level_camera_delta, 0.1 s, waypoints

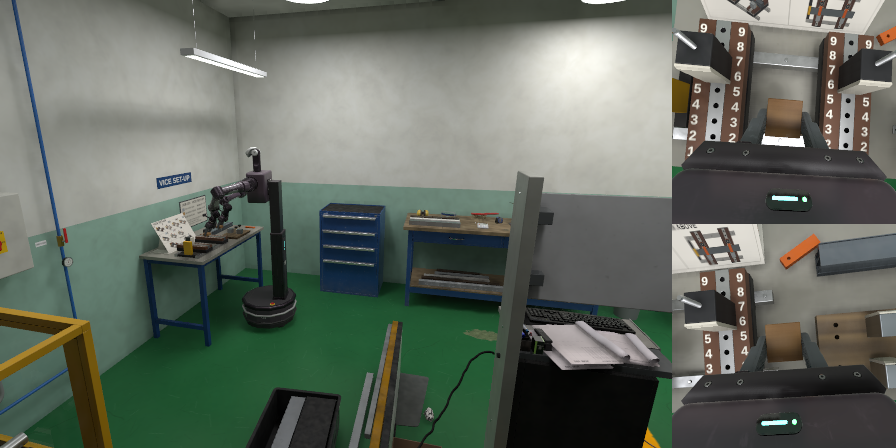R -1111 905 3418, -46 88 12, 25 0 97, 47. L -1148 905 3170, -46 88 12, 25 0 97, 47. Base. Camera 1052, 0 25 97, 100 0 0

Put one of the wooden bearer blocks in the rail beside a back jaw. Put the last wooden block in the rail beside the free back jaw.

R481501435500500501491 L469503426500500500490 B500501500
